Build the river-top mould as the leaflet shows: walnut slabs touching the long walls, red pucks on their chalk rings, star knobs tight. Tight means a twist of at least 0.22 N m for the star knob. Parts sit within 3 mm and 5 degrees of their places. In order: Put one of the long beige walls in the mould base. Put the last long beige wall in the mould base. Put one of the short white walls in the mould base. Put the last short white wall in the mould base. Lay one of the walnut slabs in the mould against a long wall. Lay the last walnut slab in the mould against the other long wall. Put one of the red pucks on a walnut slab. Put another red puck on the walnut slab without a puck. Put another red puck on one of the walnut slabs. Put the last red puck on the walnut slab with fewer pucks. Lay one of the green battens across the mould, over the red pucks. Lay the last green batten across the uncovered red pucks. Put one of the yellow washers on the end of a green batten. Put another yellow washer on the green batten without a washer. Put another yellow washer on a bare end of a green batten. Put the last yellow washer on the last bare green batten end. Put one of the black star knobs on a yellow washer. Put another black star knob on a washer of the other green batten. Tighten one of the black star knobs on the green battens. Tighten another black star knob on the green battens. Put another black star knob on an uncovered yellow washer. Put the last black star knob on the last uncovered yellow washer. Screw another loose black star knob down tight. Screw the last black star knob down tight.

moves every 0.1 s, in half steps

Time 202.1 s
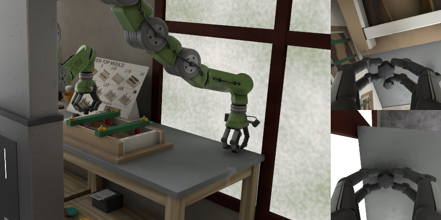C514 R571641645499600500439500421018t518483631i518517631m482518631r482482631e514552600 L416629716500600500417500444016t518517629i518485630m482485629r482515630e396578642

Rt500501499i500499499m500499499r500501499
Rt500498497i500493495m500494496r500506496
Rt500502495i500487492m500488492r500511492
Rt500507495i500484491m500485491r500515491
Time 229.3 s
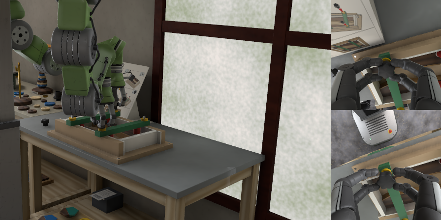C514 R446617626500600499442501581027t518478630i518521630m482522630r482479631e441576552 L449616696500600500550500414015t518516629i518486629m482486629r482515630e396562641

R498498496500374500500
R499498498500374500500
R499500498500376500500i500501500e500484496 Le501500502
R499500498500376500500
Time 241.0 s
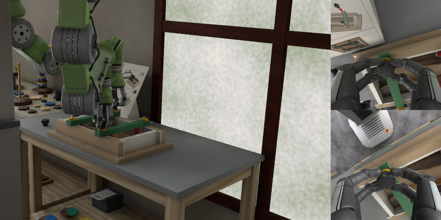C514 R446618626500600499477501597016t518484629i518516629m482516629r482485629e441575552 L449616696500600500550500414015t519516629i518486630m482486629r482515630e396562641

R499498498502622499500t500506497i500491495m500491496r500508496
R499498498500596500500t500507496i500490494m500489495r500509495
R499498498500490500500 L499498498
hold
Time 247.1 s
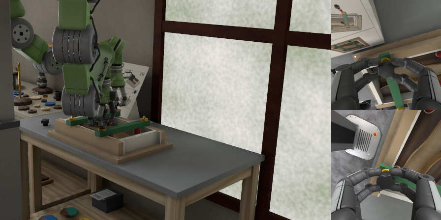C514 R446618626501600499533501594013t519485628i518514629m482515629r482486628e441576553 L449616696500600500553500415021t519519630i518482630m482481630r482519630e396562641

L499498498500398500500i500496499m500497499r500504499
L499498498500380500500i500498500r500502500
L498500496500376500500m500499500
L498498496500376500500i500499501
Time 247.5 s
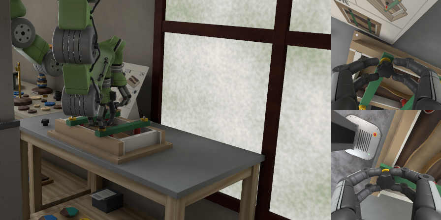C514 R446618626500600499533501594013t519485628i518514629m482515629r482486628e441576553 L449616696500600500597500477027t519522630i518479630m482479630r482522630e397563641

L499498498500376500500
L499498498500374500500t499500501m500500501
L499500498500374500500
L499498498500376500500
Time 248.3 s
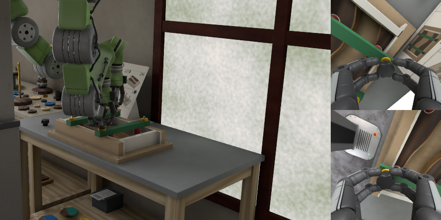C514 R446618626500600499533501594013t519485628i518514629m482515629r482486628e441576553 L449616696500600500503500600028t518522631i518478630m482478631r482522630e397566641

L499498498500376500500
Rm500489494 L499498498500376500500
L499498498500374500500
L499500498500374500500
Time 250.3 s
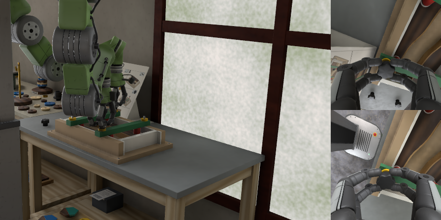C514 R446618626500600499533501594013t518485628i518514629m482515629r482486628e441576552 L450616696500600500460500408015t518516629i518485629m482485629r482516629e397568641

L499496498500600500500
L499496498500620500500t500496498i500507497r500493497
L499496498500624500500t500495497i500508496m500509495r500491496
L499496498500626500500t500494497i500510495m500510495r500490495
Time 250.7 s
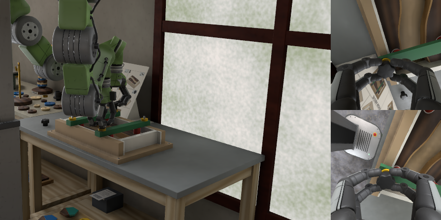C514 R446618626500600499533501594013t518485628i518514629m482515629r482486628e441576553 L450616696500600499408500462015t518516629i518485629m482485629r482516629e397567641

L499496498500626500500t500494496m500511494r500489494
L499496498500626500500
L499496498500626500500
L499496498499626498500r500490495
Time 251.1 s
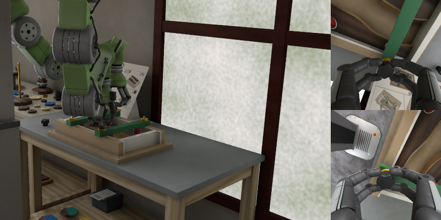C514 R446618626500600499533501594013t518485628i518514629m482515629r482486628e441576553 L450616696499600500412500548015t518515629i518485629m482485629r482515629e397566641

L499496498499626498500
L499496498502626499500e500500500
L499496498502626499500
L499496498500626500500
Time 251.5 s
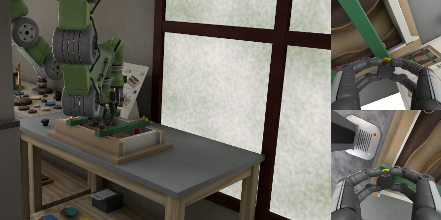C514 R446618626500600499533501594013t518485628i518514629m482515629r482486628e441577553 L449616696500600500482500598014t518515629i518485629m482485629r482515629e397566641

L499496498500626500500
L499496498500626500500
L499496498500626500500
L499496498500624500500
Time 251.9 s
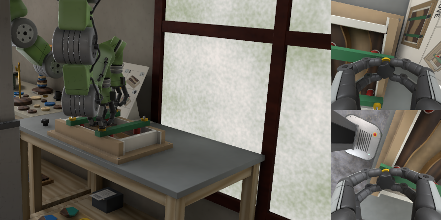C514 R446618626500600499533501594013t518485628i518514629m482515629r482486628e441577553 L449616696500600499565501576014t518515629i518485629m482485629r482515629e397565641

L499496498502626499500e500498500
L499496498502626499500
Ri501492496m501489494r501509495 L499496498500626500500
L499496498500626500500
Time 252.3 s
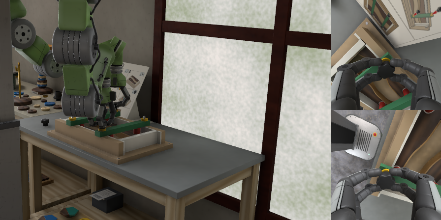C514 R446618626500600499533501594013t518485628i518514629m482515629r482486628e441577553 L449616696500600500600500498014t518515629i518485629m482485629r482515629e397564641

L499496498500626500500
Ri501492496m501489494r501509495 L499496498500626500500
Ri501492496m501489494r501509495 L499496498500620500500
Ri501492496m501489494r501509495 L499496498499592498500
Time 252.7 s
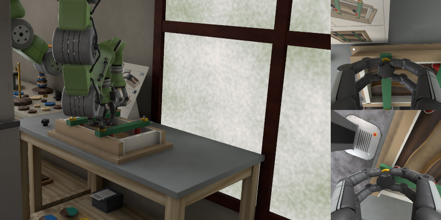C514 R446618626500600499533501594013t518485628i518514629m482515629r482486628e441577553 L449616696500600500562500422014t518515629i518485629m482485629r482515629e396562640

Ri501492496m501489494r501509495 L499496498500558500500
Ri501492496m501489494r501509495 L499496498500528500500t500496498i500508495m500508495r500492496
Ri501492496m501489494r501509495 Lt500497499i500506497m500506497r500495498
Ri501492496m501489494r501509495
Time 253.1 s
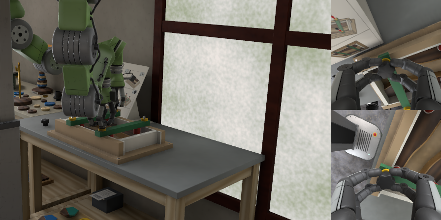C514 R446618626500600499533501594013t518485628i518514629m482515629r482486628e441577553 L449616696500600500539500408015t518516629i518485629m482485629r482516629e396561640

Ri501492497m501489494r501509495 Lr500494497
Lt500498499i500505498m500505498r500495498
L499496498500498500500t500499499i500502499m500502499r500498499
L499496498500494500500t500501500i500499500m500499500r500501500
L499498498500492500500t500501500
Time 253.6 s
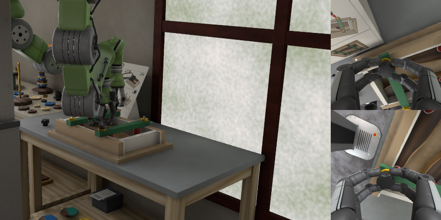C514 R446618626500600499533501594013t518485629i518514629m482515629r482486628e441577553 L449616696500600500542500409018t518517630i518484629m482484630r482517630e396561641

L499498498500492500500t500502500i500498500m500498500r500502500
L499498498500486500500t500502500i500498500r500502500
L498498496500470500500t500504500i500496500m500496500r500504500
L498498496500434500500m500497499
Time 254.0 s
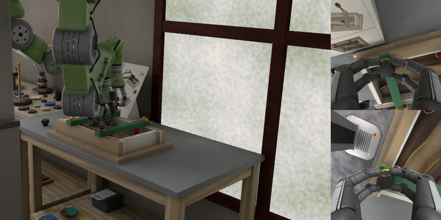C514 R446618626500600499533501594013t518485629i518514629m482515629r482486628e441577553 L449616696500600500556500417024t518521630i518481629m482481630r482520630e396562641

L499500498500400500500i500498500r500502500
L499500498500380500500i500499500m500498500
L499498498500376500500i500499501
L499496498501374502500t500500501m500499501r500500501
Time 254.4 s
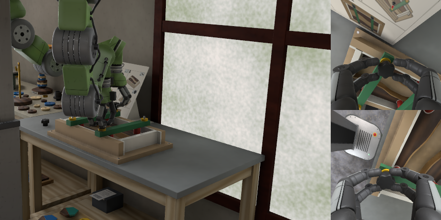C514 R446618626500600499533501594013t518485629i518514629m482515629r482486628e441577553 L449616696500600500599500485027t518522630i518479630m482479630r482521630e396563641

L499498498501374502500i500499501
L501500497500374500500
L499498498500374500500
L498498496500374500500
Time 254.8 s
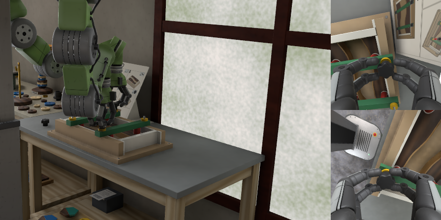C514 R446618626500600499533501594013t518485629i518514629m482515629r482486628e441577553 L449616696500600500573500568028t518522631i518479631m482478630r482522631e397565641

L499498498500374500500
L499500498500374500500
L499498498500376500500
L499498498500376500500
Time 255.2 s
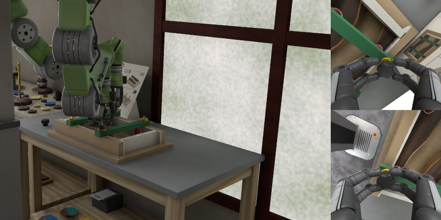C514 R446618626500600499533501594013t518485629i518514629m482515629r482486628e441577553 L449616696500600500494500600028t518522631i518479631m482478630r482522631e397566641

L499498498500374500500
Rt500506496i501492496m501489494r501508495 L499498498500374500500
Ri501492496m501489494r501508495 L499498498500374500500
Ri501492496m501489494r501508495 L499498498500374500500
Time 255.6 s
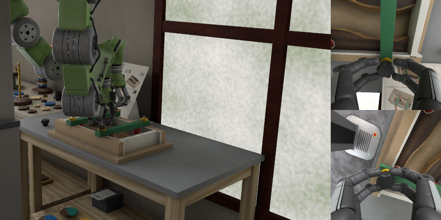C514 R446618626500600499533501594013t518485628i518514629m482515629r482486628e441577553 L449616696500600500419500558028t518522631i518479631m482478630r482522631e397567641

Ri501492496m501489494r501509495 L499498498500376500500
Ri501492496m501489494r501509495 L499498498500376500500
Ri501492496m501489494r501509495 L499498498500376500500
Ri501492496m501489494r501508495 L499498498500374500500
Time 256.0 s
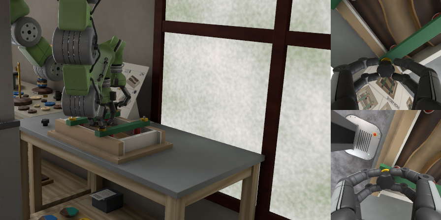C514 R446618626500600499533501594013t518485628i518514629m482515629r482486628e441577553 L449616696500600500403500474028t518522631i518479631m482478630r482522631e397567641

Ri501492496m501489494r501508495 L499498498500374500500
Ri501492497m501489495r501509496 L499498498500374500500
Ri501492497m501489495r501509496 L499498498500382500500
Ri501492496m501489494r501509495 L499500498500412500500
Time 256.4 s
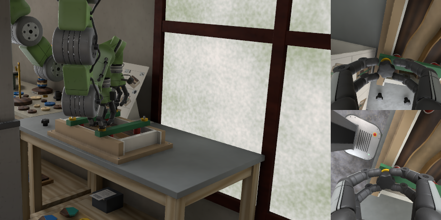C514 R446618626500600499533501594013t518485628i518514629m482515629r482486629e441577553 L449616696500600500455500411028t518522631i518479631m482478630r482522631e397568641

Ri501492496m501489494r501509495 L499498498500448500500t500497500i500503500m500502501r500497500
Ri501492496m501489494r501509495 Lt500491500i500508500m500508501r500491500
Ri501492496m501489494r501509495 Lt500497500i500503500m500503500r500497500
Ri501492496m501489494r501509495 L498500496500506500500t500498498i500504497m500504497r500496497
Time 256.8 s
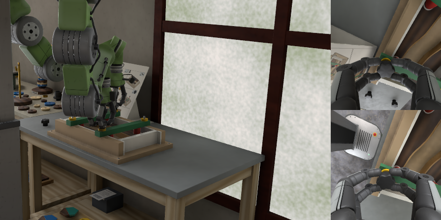C514 R446618626500600499533501594013t518485628i518514629m482515629r482486629e441577553 L449616696500600500468500405020t518518631i518482631m482482631r482517631e397568641

Ri501492496m501489494r501509495 L499500498500510500500t500495496i500509494m500508494r500491494
Ri501492496m501489495r501509495 L499498498500514500500
L499496498502524499500i500507497m500507497r500493497
L499496498502560499500m500506498
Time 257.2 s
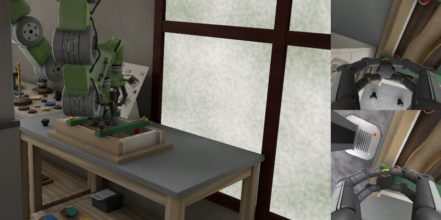C514 R446618626500600499533501594013t518485628i518514629m482515629r482486629e441577553 L449616696500600500455500411016t518516629i518484629m482484629r482515629e397568641

L499496498500598500500
Ri501492496m501489494r501509495 L499496498500622500500i500508497m500507497r500493497
Ri501492496m501489494r501509495 L499498498500626500500t500495497i500509495m500508496r500491496
Ri501492496m501489494r501509495 L499498498500626500500t500494497i500511495m500510495r500490495
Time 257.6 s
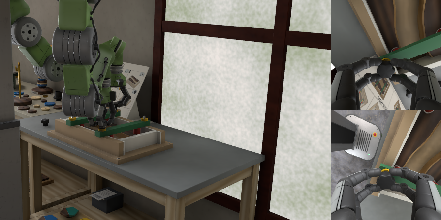C514 R446618626500600499533501594013t518485628i518514629m482515629r482486629e441577553 L449616696500600500404500474016t518516629i518484629m482485629r482515629e397568641

Ri501492496m501489495r501509495 L499496498500626500500t500494496i500511494
Ri501492496m501489495r501509495 L499496498500626500500
Ri501492496m501489495r501509495 L499496498500626500500
Ri501492496m501489494r501509495 L499496498500626500500
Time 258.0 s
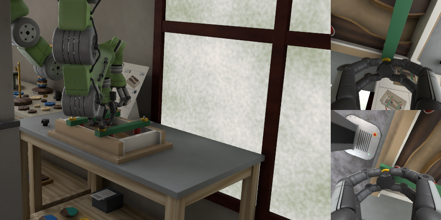C514 R446618626500600499533501594013t518485628i518514629m482515629r482486629e441577553 L449616696500600500419500558015t518516629i518485629m482485629r482515629e397567641

Ri501492496m501489494r501509495 L499496498500624500500
Ri501492496m501489495r501509495 L499496498500626500500
Ri501492496m501489495r501509495 L499496498500626500500
Rt500506497i501492496m501489495r501509495e501498502 L499496498500626500500e501502502
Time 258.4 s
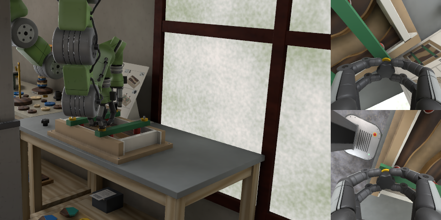C514 R446618626500600499533501594013t518485628i518514629m482515629r482486629e441577553 L450616696500600500494500600015t518516629i518485629m482485629r482515629e397566641

Ri501492496m501489494r501509495 L499496498500626500500
Ri501492496m501489494r501509495 L499496498500626500500
Ri501492496m501489494r501509495 L499496498500626500500
Ri501492496m501489494r501509495 L499496498500626500500
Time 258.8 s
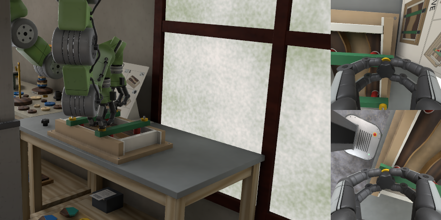C514 R446618626500600499533501594013t518485628i518514629m482515629r482486629e441577553 L450617696500600500573501568015t518516629i518485629m482485629r482515629e397565641

Ri501492496m501489495r501509495 L499496498500626500500
Ri501492496m501489495r501509495 L499496498500626500500
Ri501492496m501489495r501509495 L499496498500626500500
Ri501492496m501489494r501509495 L499496498499626498500
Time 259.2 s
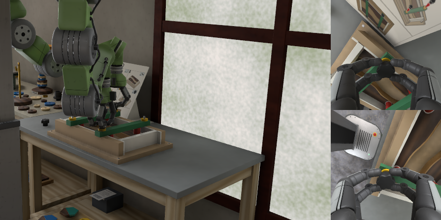C514 R446618626500600499533501594013t518485628i518514629m482515629r482486629e441577553 L449617696499600500599501486015t518516629i518485629m482485629r482515629e397564641

Ri501492496m501489494r501509495 L499496498499626498500
Ri501492496m501489494r501509495 L499496498502626499500
Ri501492496m501489495r501509495 L499496498502620499500
Ri501492496m501489495r501509495e501498502 L499496498500592500500e501500502
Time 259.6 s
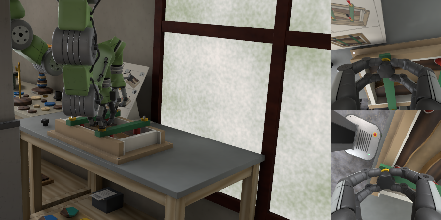C514 R446618626500600499533501594013t518485628i518514629m482515629r482486629e441577553 L449617696500600500555500416015t518516629i518485629m482485629r482515629e396562640

Ri501492496m501489494r501509495 L499496498500558500500
Ri501492496m501489494r501509495 L499496498500528500500t501495497i500509495m500507496r500492496
Ri501492496m501489494r501509495 Lt501497499i500506497m500505498r500495498
Ri501492496m501489494r501509495
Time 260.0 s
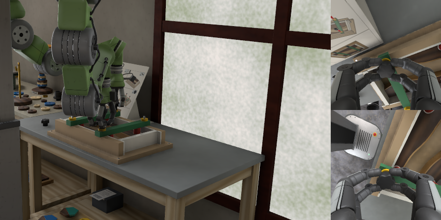C514 R446618626501600499533501594013t518485628i518514629m482515629r482486629e441576553 L449617696500600500538500408016t519516629i518485629m482485629r482515629e396563640

Ri501492496m501489494r501509495 Lt500497498r500494497
Ri501492496m501489494r501509495 Lt500497498i500505497m500504498r500495497
Ri501492496m501489494r501509495 L499498498500496500500t500499499i500502499m500501499r500498499
Ri501492496m501489495r501509495 L499498498500494500500t500501500i500499500m500499500r500501500
Ri501492496m501489494r501509495 L499498498500492500500t500501500i500499500m500499500r500501500
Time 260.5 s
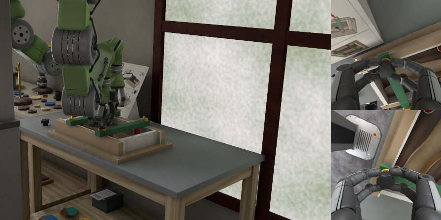C514 R446618626500600499533501594013t518485628i518514629m482515629r482486629e441576553 L449616696500600500541500409018t519517629i518484629m482483630r482516630e397563641

Ri501492496m501489494r501509495 L499498498500492500500t500502500i500498500m500499500r500502500
Ri501492496m501489494r501509495 L499498498500486500500t500503500i500498500m500498500r500502500
Ri501492496m501489494r501509495 L499498498500472500500t500504500i500496500m500496500r500504500
Ri501492496m501489494r501509495 L499498498500434500500
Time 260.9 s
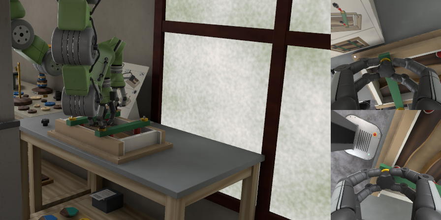C514 R446618626500600499533501594013t518485628i518514629m482515629r482486629e441576553 L449616696500600500555500416024t519521629i518481629m482480630r482519630e397563641

Ri501492496m501489494r501509495 L499498498500398500500t500501500i500498500r500503500
Ri501492496m501489494r501509495 L499498498500378500500
Ri501492496m501489494r501509495 L498500496500374500500t500500501i500499501r500501501
Ri501492496m501489494r501509495 L499498498500374500500m500499501
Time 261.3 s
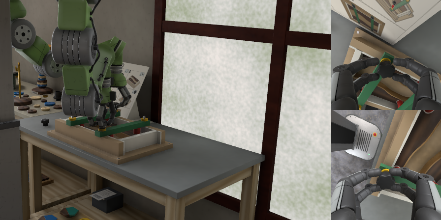C514 R446618626500600499533501594013t518485628i518514629m482515629r482486629e441576553 L449616696500600500599500485027t519521630i518479630m482479630r482522630e397564641

Ri501492496m501489494r501509495 L501498497501374502500
Ri501492496m501489494r501509495 L499498498501374502500
Ri501492496m501489494r501509495 L499498498500374500500
Ri501492496m501489494r501509495 L498500496500374500500
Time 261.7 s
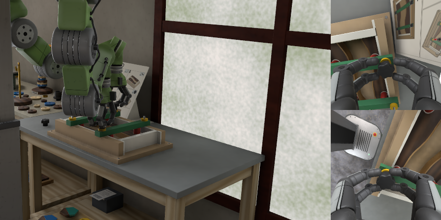C514 R446618626500600499533501594013t518485628i518514629m482515629r482486629e441576553 L449616696500600500573500568027t519522630i518479630m482478631r482522631e397565641

Ri501492496m501489494r501509495 L498500496500374500500
Ri501492496m501489494r501509495 L499498498500374500500
Ri501492496m501489494r501509495 L499498498500374500500
Ri501492496m501489494r501509495 L499498498501374502500
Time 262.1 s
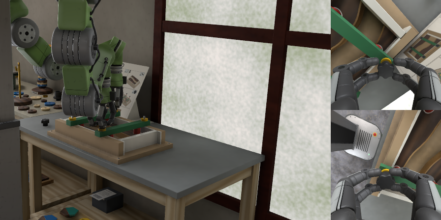C514 R446618626500600499533501594013t518485628i518514629m482515629r482486629e441576553 L449617696500600500494500600027t519522630i518479630m482478631r482522631e397567641

Ri501492496m501489495r501509495 L499498498501374502500
Ri501492496m501489495r501509495 L499498498500374500500
Ri501492496m501489494r501509495 L501498497500374500500
Ri501492496m501489494r501509495 L499498498500374500500
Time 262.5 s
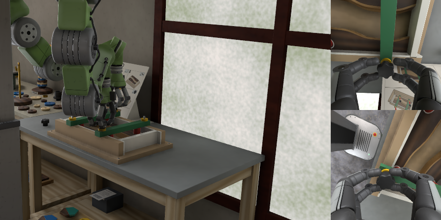C514 R446618626500600499533501594013t518485628i518514629m482515629r482486629e441576553 L450616696500600500418500558027t519522630i518479630m482478631r482522631e397567641

Ri501492496m501489494r501509495 L499498498500374500500
Ri501492496m501489494r501509495 L499498498500374500500
Ri501492496m501489494r501509495 L499498498500374500500
Ri501492496m501489494r501509495 L499498498502374499500
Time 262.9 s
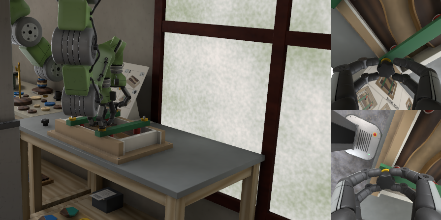C514 R446618626500600499533501594013t518485628i518514629m482515629r482486629e441576553 L449616696500600500404500473027t519522630i518479630m482478631r482522631e397568641

Ri501492496m501489494r501509495 L499498498500374500500
Ri501492496m501489495r501509495 L499498498500374500500
Ri501492496m501489495r501509495 L499498498500380500500
Ri501492496m501489494r501509495 L498500496500412500500
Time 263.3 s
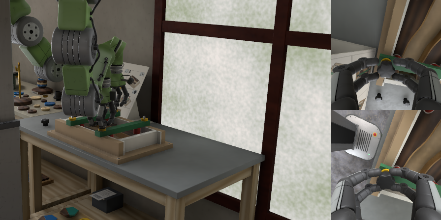C514 R446618626500600499533501594013t518485628i518514629m482515629r482486629e441576553 L449616696500600500457500410027t519522630i518479630m482478631r482522631e397568641

Ri501492496m501489494r501509495 L499498498500448500500t499497500i500503500m500503500r500497500
Ri501492496m501489494r501509495 Lt499491500i500508500m500508500r500492500
Ri501492496m501489494r501509495 L499498498500498500500t500499500i500501499m500502499r500499499
Ri502492496m501489494r501509495 L498500496500506500500t500498498i500505497m500505497r500495497
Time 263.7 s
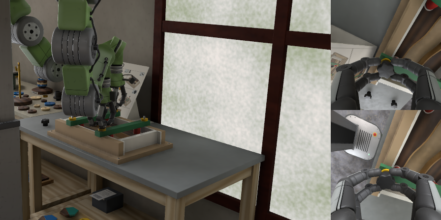C514 R446618626500600499533501594013t518485628i518514629m482515629r482486629e441576553 L450616696500600499469500405020t518518630i518482630m482482630r482518630e397568641

Ri502492496m501489494r501509495 L499498498500508500500t500495496i500509494m500509494r500491494
Ri502492496m501489494r501509495 L499498498500512500500i500509496m500508496r500491496
Ri502492496m501489495r501509495 L499496498502524499500t500496498i500507497r500493497
Ri502492496m501489495r501509495 L499496498502562499500
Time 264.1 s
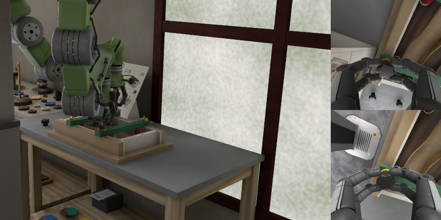C514 R446618626500600499533501594013t518485628i518514629m482515629r482486629e441576553 L449617696500600500456500410016t518516629i518484629m482485629r482516629e397568641

Ri502492496m501489495r501509495 L499496498500600500500
Ri502492496m501489494r501509495 L499496498500620500500i500507497r500493497
Ri502492496m501489494r501509495 L499496498500624500500t500495498i500509496m500508497r500491496
Ri502492496m502489494r502509495 L499496498500626500500t500494497i500510495m500509496r500490495
